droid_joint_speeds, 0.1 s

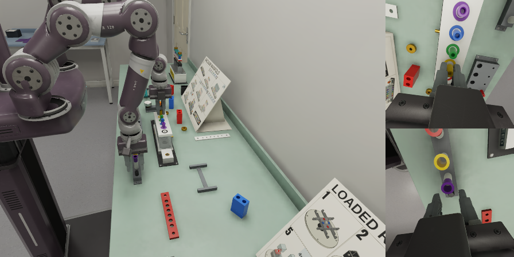R joints 2 45 27 126 0 -19 -86, 283 -198 863, 0 0 -100, 99 -10 0, 36. L joints -17 29 46 76 0 28 -79, 442 73 928, 0 0 -100, -99 10 0, 13. Torso joints 807. Base. Camera 241 -871 1436, 31 79 -53, 94 -34 4

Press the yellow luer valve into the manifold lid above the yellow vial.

[0.00, 0.00, 0.00, 0.00, 0.00, 0.00, 0.00, 0.62, 0.00, 0.00, 0.00, 0.00, 0.00, 0.00, 0.00, 1.00, 0.000, 0.000, 0.000, 0.00]
